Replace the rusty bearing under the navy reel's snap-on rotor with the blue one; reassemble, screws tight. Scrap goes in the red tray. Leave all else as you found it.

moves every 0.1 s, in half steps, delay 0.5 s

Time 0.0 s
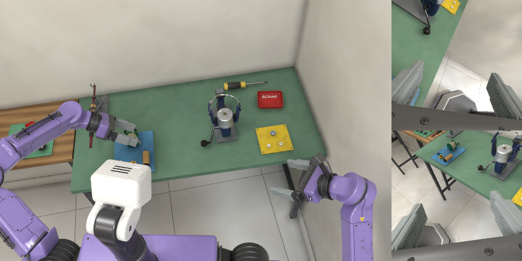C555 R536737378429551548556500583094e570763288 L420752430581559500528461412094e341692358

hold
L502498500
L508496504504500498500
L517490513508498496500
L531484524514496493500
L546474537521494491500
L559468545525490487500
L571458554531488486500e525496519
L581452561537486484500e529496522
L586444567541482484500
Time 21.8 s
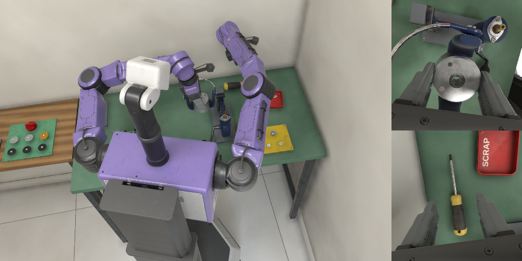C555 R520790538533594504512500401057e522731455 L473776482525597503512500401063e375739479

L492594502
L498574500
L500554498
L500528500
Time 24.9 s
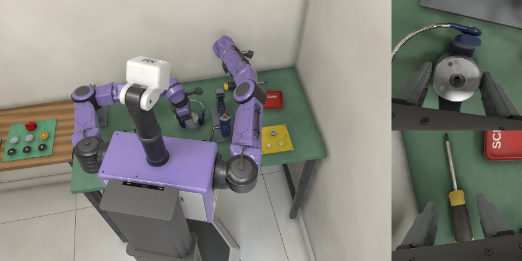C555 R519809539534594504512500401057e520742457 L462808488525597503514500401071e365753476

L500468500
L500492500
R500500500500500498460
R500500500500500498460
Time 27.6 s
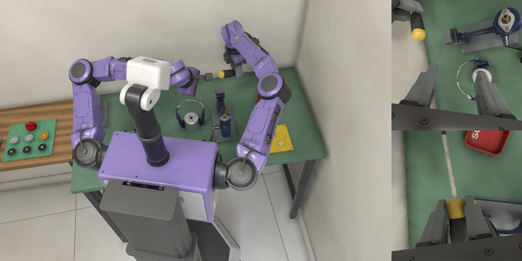C555 R512779523503600498547496412026e541720445 L477753483531584545472553420055e379717474

R468452436486468527500 L536508528
R471462442487472525500 L525520525506504500500
R477472453489478519500
R484484469493486512500 L502504504
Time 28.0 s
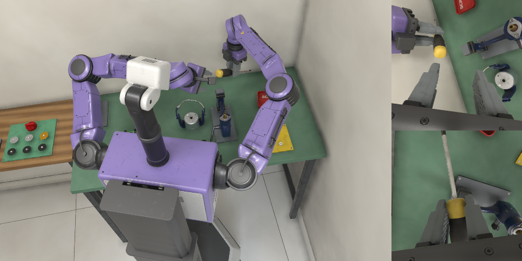C555 R507769513489599489564499423026e545716441 L484741481538572557459569440050e382710471

R491490483
hold
hold
hold
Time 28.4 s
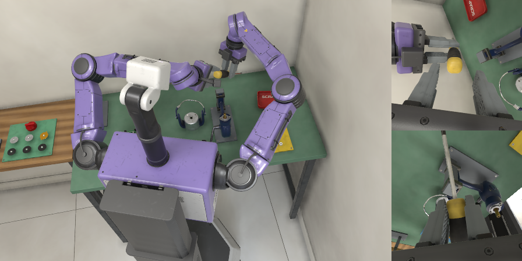C555 R502761503477595479576504435026e549715437 L490741485542568561455573449050e385710472

L511518517
L524536533
L535556548e527540520
L537560552
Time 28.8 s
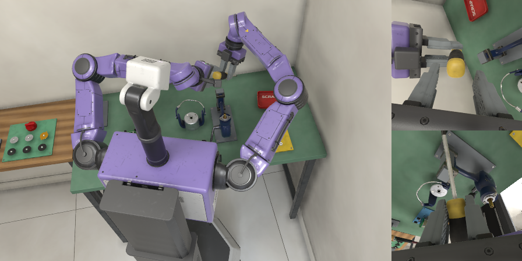C555 R500760500475594476579506439026e549715437 L490741485542567561455574450050e385711472

L531552548
L524540537
L515522521
L508512508
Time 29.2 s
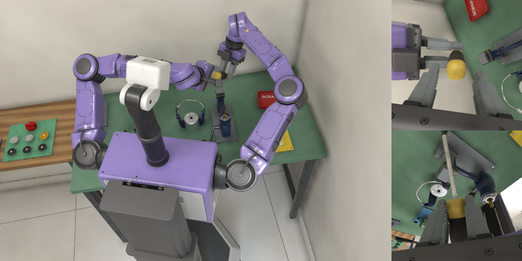C555 R500760500475594476579506438026e549715437 L492745488542567561455574450050e388713473

hold
L502504502500500500460
L500502502498500500460
R498498500500500500500 L500502500498500500462
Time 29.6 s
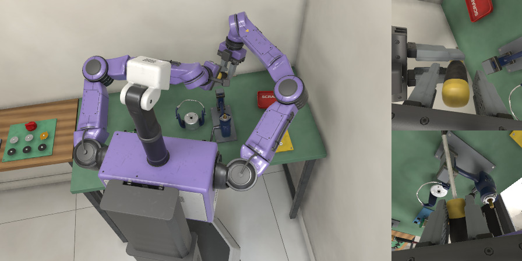C555 R500760500475594476579506438026e549715437 L497753496542567561455574449050e391719475

hold
hold
hold
L500500498
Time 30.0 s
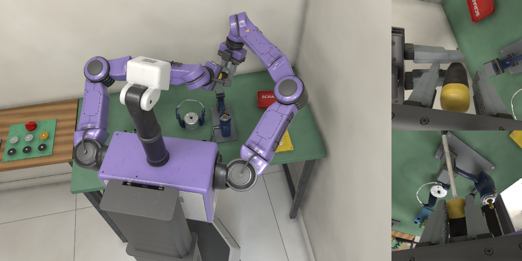C555 R500760500474594476579506438026e549715437 L498754496542567561455574450031e391719475

hold
hold
R498498498500498500524
hold
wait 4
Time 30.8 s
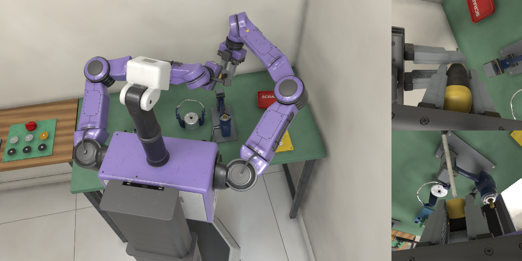C555 R500760500474594476578506438026e549715437 L498754496542567561456574449030e391719475

R506484504
R511456511
R531436520504502496500 L500496494498504504500
R557434525510504493500 L503490480491512514500
R585458527521508485497 L506484466485522521500
